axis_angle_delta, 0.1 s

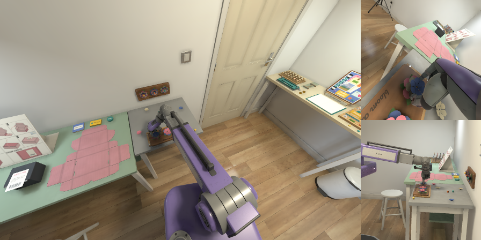R 549 273 50, 0 0 -100, -24 97 0, 22, tips 15 15 122, 15 71 123, 6 35 84, -8 31 77, -18 32 69. Base. Camera 32 160 816, 63 -10 -77, -15 -99 0

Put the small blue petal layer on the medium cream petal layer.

position: 0.0 0.0 0.0; gripper: 2.4; thumb: 0.0 -0.2 0.0; index: 0.0 0.2 0.0; middle: 0.0 0.0 0.0; ring: 0.0 -0.1 0.0; little: 0.1 0.0 0.0
base: 0.0 0.0 0.0
